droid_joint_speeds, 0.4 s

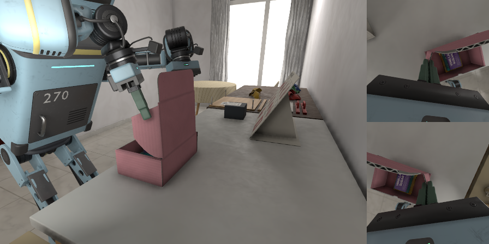R joints 134 36 -95 102 90 -75 35, 565 -121 202, 31 17 -94, 52 -85 2, 2. L joints 121 37 -79 102 82 -86 34, 565 132 203, 30 -16 -94, -52 -85 -2, 2. Torso joints 383. Base. Camera 865 -517 331, -43 86 -30, 90 44 0

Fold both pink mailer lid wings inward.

[0.10, -0.22, -0.15, 0.28, -0.45, -0.20, 1.84, 1.00, 0.03, -0.18, -0.12, 0.30, -0.47, -0.26, 1.71, 1.00, 0.004, 0.000, 0.000, 0.000]
